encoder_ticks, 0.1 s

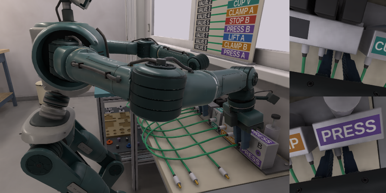R joints 83 60 -89 90 -100 75 -149, 535 -353 858, 21 0 -98, 1 -100 0, 20. L joints 87 -13 -96 52 80 -79 67, 533 -125 858, 21 0 -98, 0 -100 0, 20. Torso joints 332. Base. Camera 140 -765 1184, 20 92 -34, 98 -22 0
2996,2726,1035,3069,916,2899,351,20,3040,1898,958,2643,2953,1146,2812,20,332,0,0,2048

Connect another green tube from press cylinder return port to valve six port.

3013,2739,1043,3091,922,2923,366,20,3061,1909,973,2678,2959,1121,2843,20,332,0,0,2048
